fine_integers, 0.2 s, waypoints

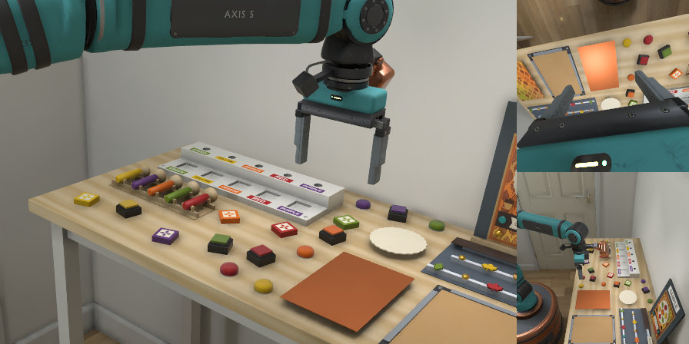R 567 -236 1040, 0 0 -100, 0 100 0, 110. Base. Camera -249 -630 1380, 78 51 -37, 56 -83 5
56709,-23645,104002,3,-31374,-24,11000,0,0,0

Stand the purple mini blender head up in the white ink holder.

56646,-23638,104051,-1,-31384,-21,11000,2633,0,-1
